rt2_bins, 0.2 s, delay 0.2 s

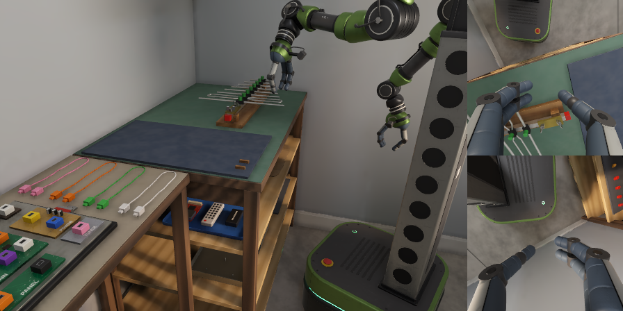R 103 -221 673, 12 0 -99, 99 0 12, 30, tips 0 -24 146, 12 23 147, -12 23 147. L 374 220 959, 1 0 -100, 0 100 0, 40, tips 0 29 146, 12 -28 147, -12 -28 147. Base. Camera -285 1235 1260, 59 -69 -42, -76 -65 0

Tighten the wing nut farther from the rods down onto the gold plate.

1 128 128 128 128 128 128 194 128 128 128 128 128 128 128 128 128 128 128 128 128 128 128 175 128 128 128 128 128 128 128 128 128 128 128 128
